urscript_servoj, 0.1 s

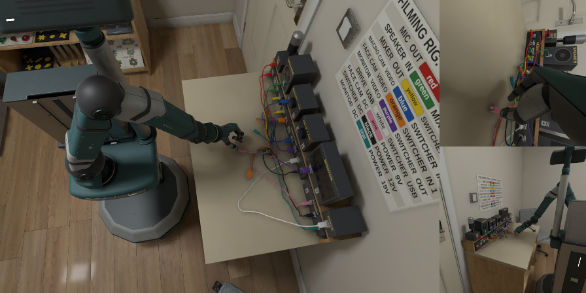R joints -97 23 129 -24 -55, 10 530 45, 43 48 -76, -74 67 0, 9, tips 15 30 125, 16 64 126, 7 44 74. Torso joints 506. Base. Camera 389 353 996, -37 10 -92, 17 99 4
servoj([-1.6994, 0.3944, 2.2508, -0.4180, -0.9547])
rq_move(231)
set_thumb([0.015, 0.030, 0.125])
set_index([0.016, 0.064, 0.126])
set_middle([0.007, 0.044, 0.074])
set_torso([0.506])
set_base([0.000, 0.000, 0.0000])

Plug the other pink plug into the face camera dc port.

servoj([-1.6748, 0.4745, 2.2420, -0.5277, -1.0101])
rq_move(230)
set_index([0.016, 0.065, 0.125])
set_base([0.000, 0.000, 0.0001])
